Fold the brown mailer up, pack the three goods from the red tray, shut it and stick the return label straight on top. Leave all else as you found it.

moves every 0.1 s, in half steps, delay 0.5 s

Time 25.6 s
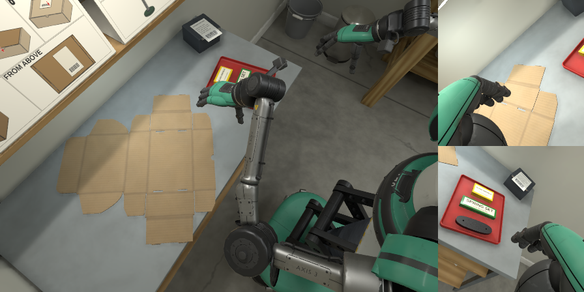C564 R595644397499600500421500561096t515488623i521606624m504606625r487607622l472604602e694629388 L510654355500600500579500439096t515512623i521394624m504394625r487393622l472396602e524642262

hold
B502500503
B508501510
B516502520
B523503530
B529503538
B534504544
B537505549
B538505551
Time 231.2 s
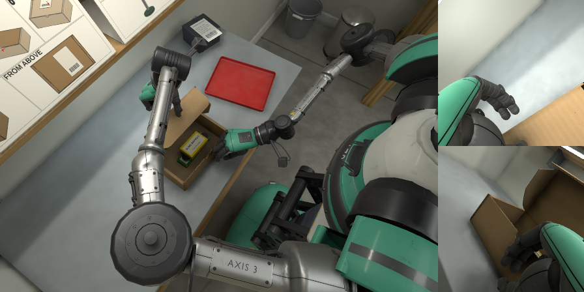C564 R511694336457590493411456487014t515533624i523562625m506561625r490540566l478539560e610633400 L474650350520597485578475443035t515478624i523429626m507428625r490460566l478461560e483590257

L529536477521500528500
L528540479520500526500e500528489
L526542480520500526500m500500501
R505498504t500496501i500503500m500503500 L522542483519500527500t500501499m500499500
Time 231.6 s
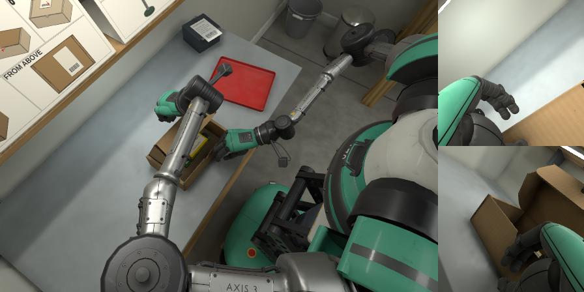C564 R511694336457590493411456487014t515533624i523562625m506561625r490540566l478539560e610633400 L481654345501600498580498441035t516477624i524428626m507428625r490460566l478461560e482591247

R531488513t500495501i500504500m500504500e527482513 L519542486518500525500
R560476527500502500500e558466522 L515540489515500521500i500499500
R566464549499512502500t500498500e578458522 L513538490512500518500
R557460567501520503500e580456516 L509534493511500515500t501498500
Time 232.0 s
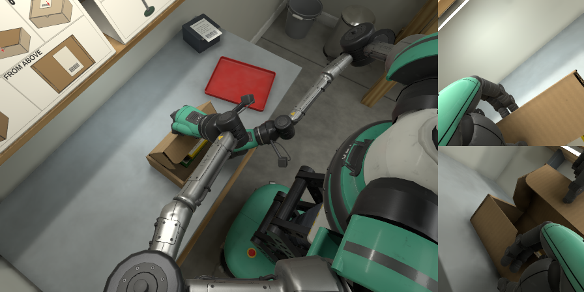C564 R511694336457590493411456487014t515533624i523562625m506561625r490540566l478539560e610633400 L487661340482597513578522442036t515479625i524428626m507428625r490460566l478461560e482596243

R540464566501522503500e563460509 L507532494509500515500i500501499
R524472558501520503500 L505532493508498512500t501497500i500503499m500502500
R515474552499520502500 L505532493507498509500t501492499i500505499m500504499r500500498l501500498
R515476552499520502500 L505530493t500494500i500503500m500503500l500500498
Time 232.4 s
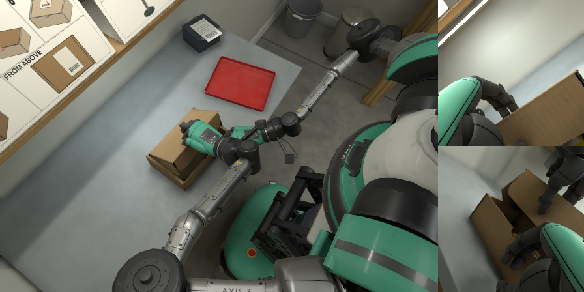C564 R518691339456590494411456487021t515529625i523565625m506565625r490540566l478539560e616629402 L491668338466591526573543446039t514481624i524427626m507427625r490460566l478461560e483605244

R515476552500520504500 L505522493498500499500t500498500i499500500m500501500r500500499l500500499
R516476550500518504500 L507514494493500491500t500501500i500499500m500499500r500500501l500500502e497494501
R514476549501518503500 L508510492489500485500t500501500i500498500m500499500r500500502l500500502
R512476555501520503500 L509508493486500481500t500499500i500501500m500501500l500500501
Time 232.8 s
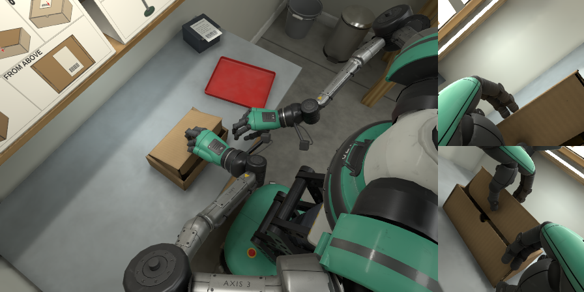C564 R527683352454589501411454500022t515528625i523566625m506565625r490540566l478539560e630621405 L493674336457585532568553449040t515481624i524426625m507426625r490460566l478461560e484611246

R506472574503526503500 L509508493483500478500t500500499i499500500m500501500
R499472591504530506500 L510508491480500474500t500503500i500498500m500499500
R491480585504526506500 L510508491478500474500t500508500i500491500m500493499
R485490567504518506500 L509510493479500472500t500503500i500497500m499498499e497480497
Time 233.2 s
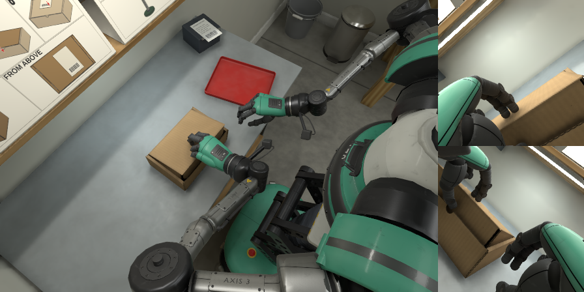C564 R531678363452588507413452513023t515528625i523566625m506565625r490540566l478539560e637615405 L495678335458585532568553449042t515482625i524426625m507425625r490460565l479461559e485613246

R481494555505516504500 L509508495480500474500t500506500i500494500m499494499e496478500
R480494552505516504500 L507508494484500476500t500507500i500493500m499493500e498484499
R480494552503514503500 L503508497486500481500i500493500m500492500
R480494552503514503500 L500508500490500487500i500495500
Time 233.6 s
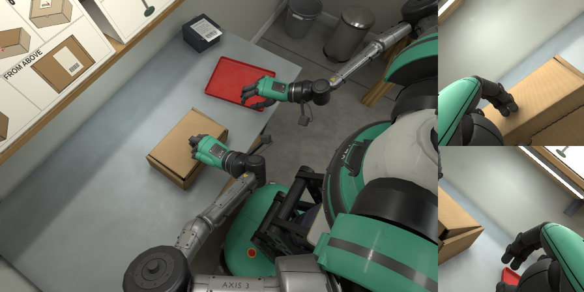C564 R532672378452586517419449527023t515528625i523566625m506565625r490540566l478539560e642609404 L497681333472594521575535444045t515483624i523424625m507422626r490460566l478461560e484610244

R482496553505514504500 L499510502494500493500m500498500
R481496555504516506500 L498512499
R480494554502516505500 Li501498500m500500501
R480496554503516503500e480502507 Lm500501501
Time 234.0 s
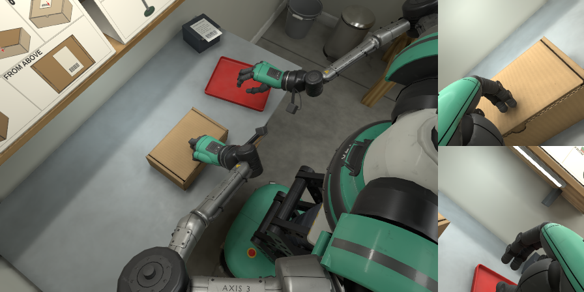C564 R529670392451584526424445536023t515528625i523566625m506565625r490540566l478539560e641609405 L500683331490599508580513441061t515490624i523415625m506414625r490460566l478461560e483607244

R477494555505514504500
R477494555505514504500 L498512499497500497500m500502501
R480496554503516503500
R480496552503516503500 Li501498500m501502501
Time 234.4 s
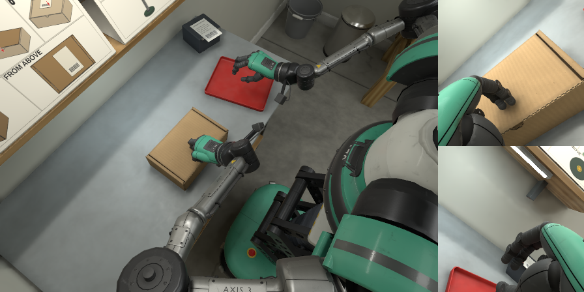C564 R525669404451581533431442542023t515528625i523566625m506565625r490540566l478539560e639610405 L500683331495600504580507441068t515494624i523412625m506410625r490460566l478461560e483606244

R480494554505514504500 Li501498500
R480496554505514504500 Lm501502501
R479496556503516503500
R479494556502516505500 Lm500503501
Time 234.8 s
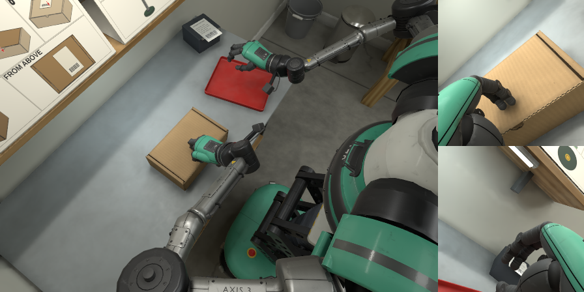C564 R521667416453579540437438548023t515528625i523566625m506565625r490540566l478539560e635611406 L500683331494600504580507440068t515494624i523413625m506411625r490460566l478461560e483606244

R480494554504514506500
R480496554505514504500 Lm500503502
R480494554503516503500
R480494554503516503500
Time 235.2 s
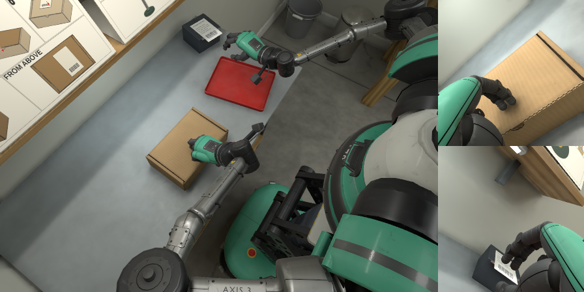C564 R517666427455576547445435552023t515528625i523566625m506565625r490540566l478539560e630614407 L500683331494600504580507441067t515494624i524412625m506411625r490460566l478461560e483606244

R480496554503516503500e465506501 Li499502500
R481496551505514504500
R487496531503508503500 Lm501502501
hold
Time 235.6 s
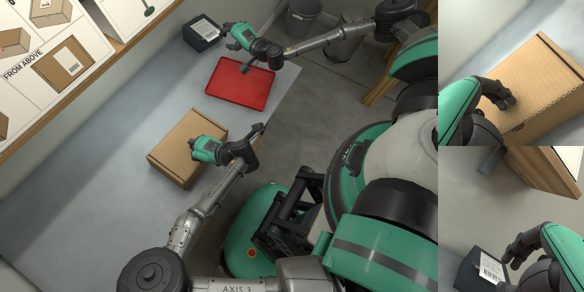C564 R513665439458573553453432556023t515528625i523566625m506565625r490540566l478539560e625617407 L500683331494600504580507441068t515494624i524411625m506412625r490460566l478461560e483606244

hold
hold
hold
hold
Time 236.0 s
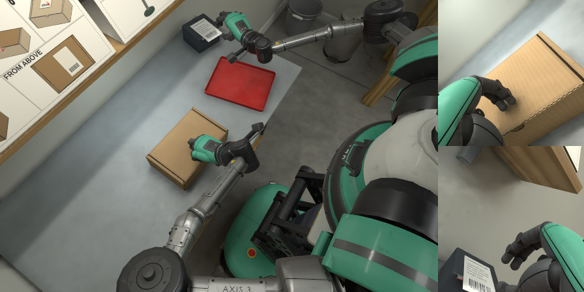C564 R509664451462571559462430560023t515528625i523566625m506565625r490540566l478539560e617618407 L500683331494600504580507441067t515494624i524412625m506412625r490460566l478461560e483606244

R500500500
hold
R500500500
R500500500 Lm500502502
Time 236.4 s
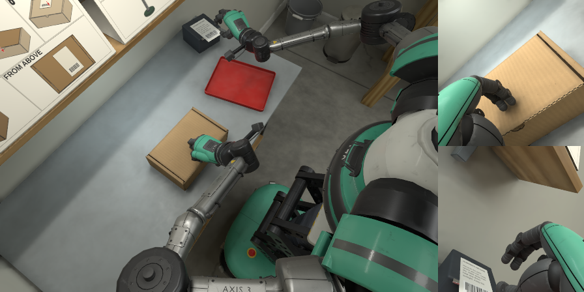C564 R509663452462571560463429560023t515528625i523566625m506565625r490540566l478539560e617619407 L500683331494600504580507441067t515494624i523413625m506413625r490460566l478461560e483606244

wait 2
R498524504514500504500
R495548507526498506500
R493564506531498509500
R494560508530498510500 Lm501502501
R491556511527496509500
R488546519521498507500
R483536525512500503500
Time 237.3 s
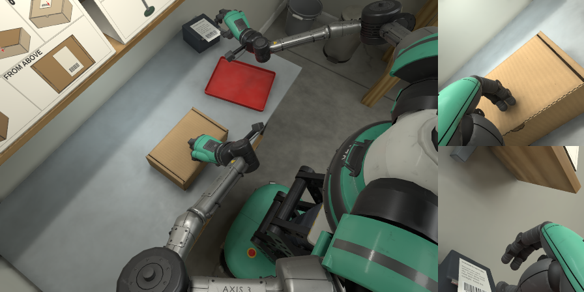C564 R509664453462568563463427557023t515528625i523566625m506565625r490540566l478539560e616620406 L500683331494600504580507441067t515494624i523413625m506412626r490460566l478461560e483606244

R481528531
R482520527
R487512521
R493506512
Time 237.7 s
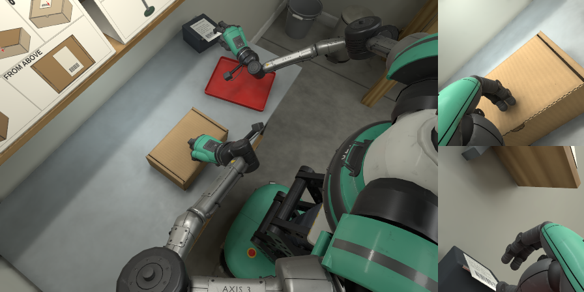C564 R508676455457551575467414539023t515528625i523566625m506565625r490540566l478539560e609630402 L500683331494600504580507441067t515494624i523413625m506413625r490460566l478461560e483606244

hold
hold
hold
Rt500506500i500495500m500495500
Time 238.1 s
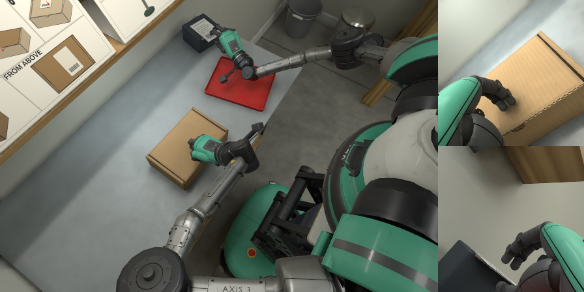C564 R504682461456546577468412534023t515528625i523566625m506565625r490540566l478539560e601634397 L500683331494600504580507441067t515494624i523413625m506413625r490460566l478461560e483606244

hold
Rt500506500i500495500m500495500
Rt500505500i500495500m500495500
Rt500505500i500495500m500495500 Lm500501501
Rt500505500i500494500m500494500
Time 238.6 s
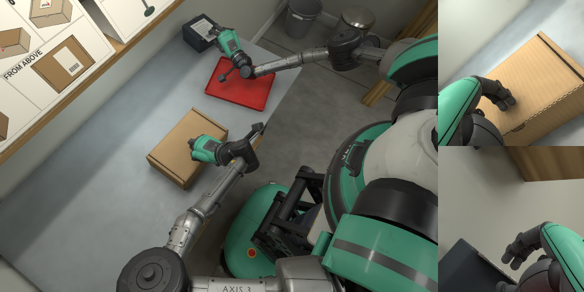C564 R503683462456546577468412535023t515528625i523566625m506565625r490540566l478539560e599635396 L500683331494600504580507441067t515494624i523413625m507413625r490460566l478461560e483606244

Rt500505500i500494500m500494500
Rt500505500m500495500
Rt501507497i499497498m500498498l501500499
Rt501514494i498494497m500495496r500500497l501500497 Lm500502501
